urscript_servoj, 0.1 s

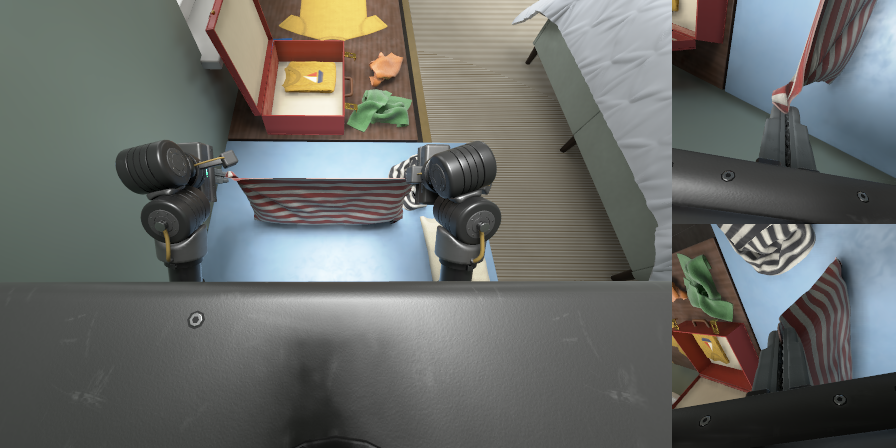R joints 4 -7 -5 133 -18 -109 -70, 458 -181 1086, 49 5 -87, -87 3 -49, 2. L joints 5 2 -3 134 16 -110 80, 463 260 1086, 49 -8 -87, -87 -4 -49, 2. Torso joints 945. Base. Head 0 66. Camera 111 0 1617, 41 0 -91, 0 -100 0
servoj([0.0740, -0.1222, -0.0833, 2.3278, -0.3082, -1.9040, -1.2302]) # right
rq_move(250) # right
servoj([0.0883, 0.0430, -0.0509, 2.3364, 0.2850, -1.9160, 1.4040]) # left
rq_move(251) # left
set_torso([0.945])
set_base([0.000, 0.000, 0.0000])
set_head([-0.0016, 1.1528])

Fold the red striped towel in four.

servoj([0.0143, -0.1200, -0.0858, 2.3347, -0.3047, -1.9044, -1.2311]) # right
rq_move(255) # right
servoj([0.0302, 0.0410, -0.0460, 2.3432, 0.2934, -1.9200, 1.3833]) # left
rq_move(255) # left
set_base([0.000, 0.000, 0.0001])
